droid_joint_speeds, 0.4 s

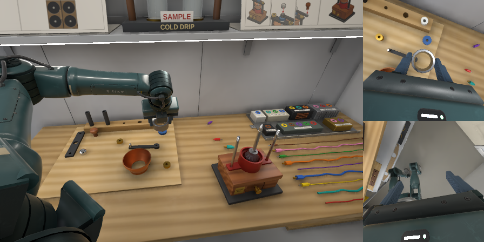R joints -3 117 35 124 -51 97 -134, 291 -298 1080, 0 0 -100, 0 -100 0, 110. L joints 107 68 -114 110 -115 80 91, 484 408 887, 32 34 -88, 73 -69 -1, 57. Torso joints 314. Base. Head 35 35. Camera 102 50 1258, 67 46 -58, 57 -82 0

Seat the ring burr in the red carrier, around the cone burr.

[0.00, 0.00, 0.00, 0.00, 0.00, 0.00, 0.00, 0.00, 0.17, -0.65, 0.16, 0.02, 0.36, 0.37, 0.49, 0.57, 0.000, 0.000, 0.000, 0.000, 0.00, 0.00]
